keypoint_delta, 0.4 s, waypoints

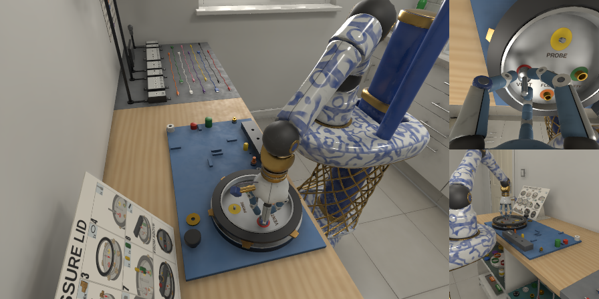R 123 564 404, 0 100 -1, 24 1 97, 27, tips 0 -21 147, 20 3 145, -14 18 146. Base. Camera 639, 2 64 76, 100 -3 0

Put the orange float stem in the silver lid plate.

R499453515502500493499501507t500497500i502508501m493495501 B500500500
